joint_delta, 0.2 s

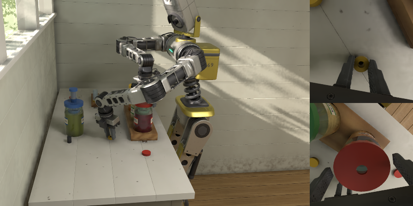R joints 88 -11 -93 98 -92 88 -121, 264 132 179, 0 0 -100, -76 65 0, 110. L joints 70 41 -97 87 -89 69 -90, 426 171 20, -18 -19 -97, -72 69 0, 26. Torso joints 456. Base. Camera 518 1670 750, -19 -92 -34, -98 18 5

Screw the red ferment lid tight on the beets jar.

R500499500499500500498500 L500500500499499499500490 B500500500
